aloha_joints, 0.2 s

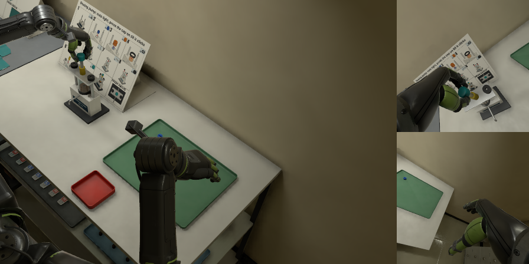R joints 102 64 -50 107 -95 110 -141, 418 -324 1227, 0 0 -100, 100 0 0, 96, tips 15 -12 123, 21 106 124, 4 106 125, -13 107 122, -28 104 102. L joints 87 67 -69 93 69 -76 33, 550 404 1058, 1 0 -100, -99 -15 0, 19, tips 15 -28 124, 24 -62 125, 6 -62 125, -9 -41 58, -21 -40 52. Torso joints 406. Base. Camera 9 -709 2017, 50 46 -74, 75 -65 11
[1.514, 1.171, -1.205, 1.616, 1.209, -1.334, 0.578, 0.20, 0.015, -0.028, 0.124, 0.024, -0.062, 0.125, 0.006, -0.062, 0.125, -0.009, -0.041, 0.058, -0.021, -0.040, 0.052, 1.784, 1.113, -0.873, 1.873, -1.666, 1.914, -2.463, 1.00, 0.015, -0.012, 0.123, 0.021, 0.106, 0.124, 0.004, 0.106, 0.125, -0.013, 0.107, 0.122, -0.028, 0.104, 0.102, 0.406, 0.000, 0.000, 0.000]

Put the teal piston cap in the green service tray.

[1.528, 1.166, -1.196, 1.610, 1.214, -1.354, 0.570, 0.04, 0.018, -0.055, 0.114, 0.022, -0.049, 0.120, 0.006, -0.048, 0.119, -0.010, -0.041, 0.056, -0.021, -0.040, 0.052, 1.784, 1.115, -0.873, 1.874, -1.665, 1.914, -2.463, 1.00, 0.015, -0.012, 0.123, 0.021, 0.106, 0.124, 0.004, 0.106, 0.125, -0.013, 0.107, 0.122, -0.028, 0.104, 0.102, 0.406, 0.000, 0.000, 0.000]
